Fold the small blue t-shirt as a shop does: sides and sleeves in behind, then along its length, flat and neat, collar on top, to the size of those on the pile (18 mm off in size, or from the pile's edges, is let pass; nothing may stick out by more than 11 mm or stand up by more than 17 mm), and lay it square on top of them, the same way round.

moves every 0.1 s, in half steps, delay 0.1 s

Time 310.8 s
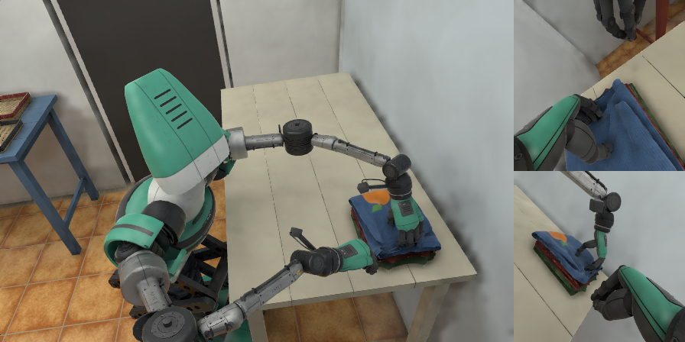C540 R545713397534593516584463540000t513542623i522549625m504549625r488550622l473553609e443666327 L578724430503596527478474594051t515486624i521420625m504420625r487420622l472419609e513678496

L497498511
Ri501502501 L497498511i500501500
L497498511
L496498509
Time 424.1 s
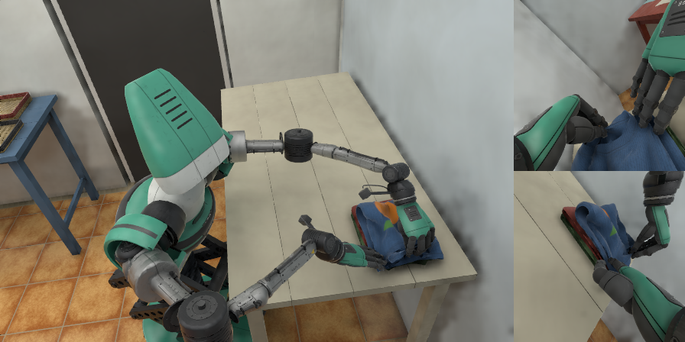C540 R538730402498600493591505540045t554589573i527644597m504654602r482646597l460623585e457668337 L582719409510598485480517596000t515460626i523449626m503450627r487453622l472451609e513686495

Rt502500501
hold
Rt499500499
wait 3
Rt501500501
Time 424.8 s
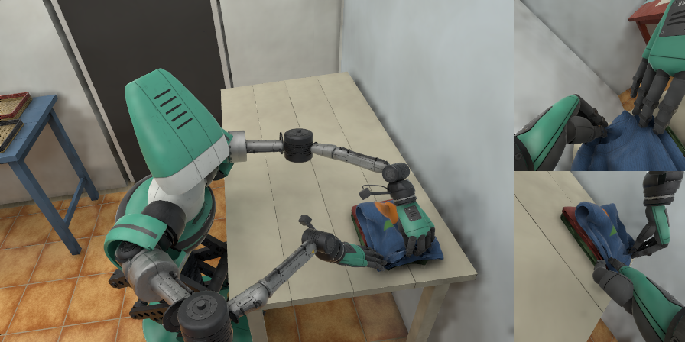C540 R538730402498600493591505540045t554589573i527644597m504654602r482646597l460623585e457668337 L582719409510598485480517596000t515460626i523449626m503450627r487453622l472451609e513686495

Rt502500501
hold
Rt499500499
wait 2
Rt500500501
Rt501500501
Rt502500501
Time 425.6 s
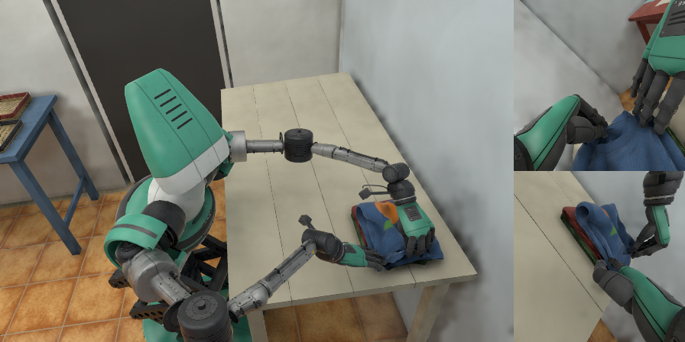C540 R538730402498600493591505540045t554589573i527644597m504654602r482646597l460623585e457668337 L582719409510598485480517596000t515460626i523449626m503450627r487453622l472451609e513686495

hold
Rt499500499 Lt502479493i497511496m501505497r500498500l500498501
Lt501493497i498499499m501496498r500493500l499492501
Lt500510499i498489500m500485501r500482502l499486501
Lt501513498i499487500m500488499r500487500l500485500
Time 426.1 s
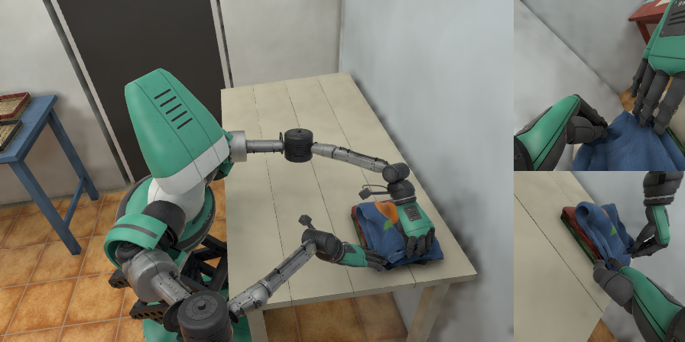C540 R538730402498600493591505540045t554589573i527644597m504654602r482646597l460623585e457668337 L582719409510598485480517596000t514460626i522449626m504449626r487450622l472448610e513686495

Rt501500501 Lt501514498i499485499m500489499r501493499
Rt502500501 Lt500507499i500492499m500496499r501495499l501494499
Lt500502500i500498499
Rt499500499 Li500501500r500497500
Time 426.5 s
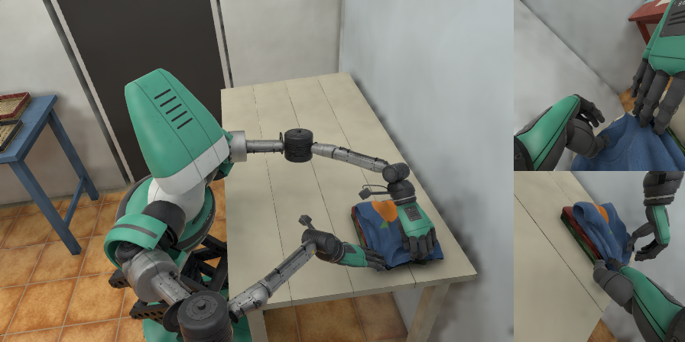C540 R538730402498600493591505540045t555589573i527644597m504654602r482646597l460623585e457669337 L582719409510598485480517596024t515473624i521433626m504435625r488437622l472433609e513686495

Lt500499500
Rt499500500 Lt500499500
hold
Rt501500501
Rt502500501
hold
